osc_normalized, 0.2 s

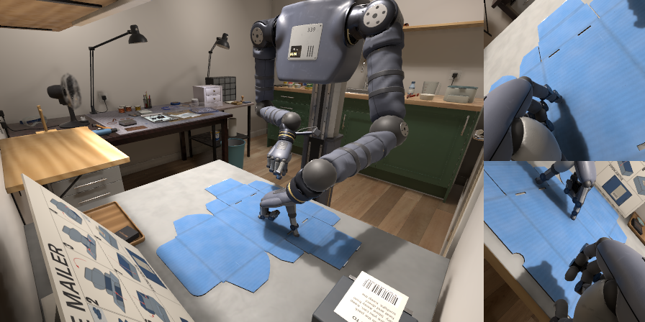R 278 61 41, 9 2 -100, 94 32 9, 13, tips 17 27 107, 17 67 108, 6 43 74, -10 40 66, -22 39 60. L 470 193 12, 1 -2 -100, -9 100 -2, 73, tips 16 15 122, 16 -103 125, 6 -43 74, -10 -40 66, -21 -39 60. Base. Camera 931 528 440, -64 -66 -39, -72 69 0

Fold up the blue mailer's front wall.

[0.003, 0.023, -0.013, 0.000, 0.000, 0.000, 0.72, 0.000, 0.000, 0.000, 0.000, 0.000, 0.000, 0.000, 0.000, 0.000, 0.000, 0.000, 0.000, 0.000, 0.000, 0.000, 0.000, 0.000, 0.000, 0.000, 0.000, 0.000, -0.23, -0.007, -0.007, 0.000, -0.006, 0.003, -0.004, 0.000, 0.000, 0.000, 0.000, 0.000, 0.000, 0.000, 0.000, 0.000, 0.000, 0.000, 0.000]
